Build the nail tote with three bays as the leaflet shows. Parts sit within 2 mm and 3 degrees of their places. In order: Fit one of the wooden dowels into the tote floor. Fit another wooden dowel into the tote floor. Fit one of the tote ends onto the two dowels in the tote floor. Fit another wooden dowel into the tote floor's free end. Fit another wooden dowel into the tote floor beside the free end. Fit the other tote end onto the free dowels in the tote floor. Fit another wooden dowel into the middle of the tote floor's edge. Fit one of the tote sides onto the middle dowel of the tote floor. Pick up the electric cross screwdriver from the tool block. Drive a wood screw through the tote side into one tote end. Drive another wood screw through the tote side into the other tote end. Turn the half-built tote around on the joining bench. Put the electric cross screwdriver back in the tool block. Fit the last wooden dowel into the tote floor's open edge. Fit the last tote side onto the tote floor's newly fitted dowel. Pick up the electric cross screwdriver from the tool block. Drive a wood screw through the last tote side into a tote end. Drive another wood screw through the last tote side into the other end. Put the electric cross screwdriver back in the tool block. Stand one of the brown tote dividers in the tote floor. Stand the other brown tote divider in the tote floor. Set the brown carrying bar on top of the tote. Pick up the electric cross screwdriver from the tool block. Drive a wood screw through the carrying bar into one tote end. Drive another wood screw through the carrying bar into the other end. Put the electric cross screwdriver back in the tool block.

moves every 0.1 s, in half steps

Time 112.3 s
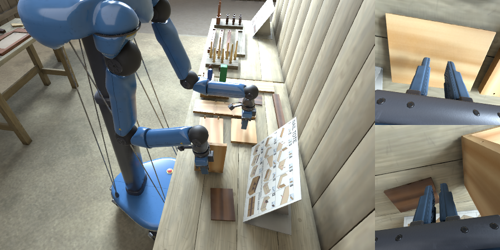C544 R520718406517599503516494599005e436681427 L576734492501600500518500598020e500674518

R627490507517502494500 L506486515
R623488519516506500500 L506486517
R617488534515508506500 L506488522
R610490549515510511500 L505490524
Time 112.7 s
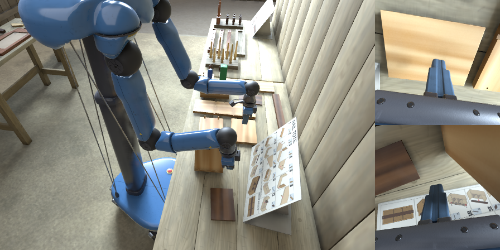C544 R547716410517597514519482597000e462681420 L578731496501600500518500598000e501674520

R601496566513510514500 L504492525
R588504580509506517500 L504494525
R570514595506502517500 L504496525501500503500
R556524605500498516500 L504498525
